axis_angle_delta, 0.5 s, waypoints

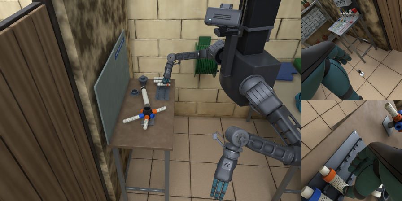R 293 -674 891, 25 -40 -88, 28 90 -33, 33, tips 14 23 124, 21 71 125, 4 71 125, -13 71 122. L 345 529 1163, 5 1 -100, -60 -80 -3, 96, tips 15 12 123, 21 -106 124, 4 -106 125, -13 -107 122. Base. Camera 679 1019 2054, -11 -77 -62, -98 18 -4

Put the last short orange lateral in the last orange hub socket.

right position: 1.7 -1.3 -4.2; rotation: -0.77 0.20 0.61 0.9; gripper: 3.3; thumb: 0.0 0.0 0.1; index: 0.0 0.0 0.0; middle: 0.0 0.0 0.0
left position: 0.0 0.0 0.0
base: 0.0 0.0 0.0
